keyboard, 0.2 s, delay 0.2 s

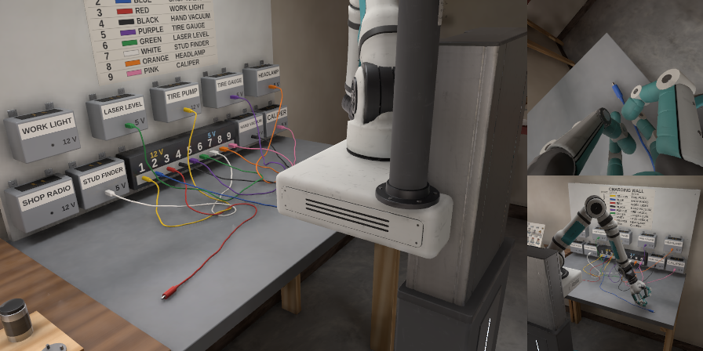R 359 469 1328, 45 78 44, -55 63 -55, 29, tips 0 28 99, 25 -8 108, 12 17 147, -12 16 146, -25 -8 109. Base. Camera 526, -2 36 93, 100 5 0

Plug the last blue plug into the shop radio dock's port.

-
